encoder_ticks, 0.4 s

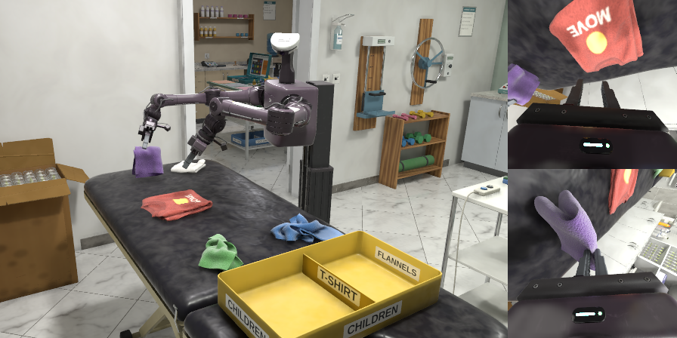R joints 82 37 -79 51 -61 35 107, 693 -174 997, 25 75 -61, -17 66 73, 8. L joints 99 61 -93 120 -68 -18 134, 536 194 1020, 55 -13 -82, 22 98 0, 34. Torso joints 721. Base. Camera 724 1973 1576, -24 -92 -31, -97 25 2
2981,2473,1153,2625,1357,2444,3264,8,3176,2743,995,3416,1276,1841,3568,34,721,0,0,2048

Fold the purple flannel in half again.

2933,2474,1226,2710,1373,2402,3335,5,3176,2742,995,3416,1277,1841,3568,34,721,0,0,2048
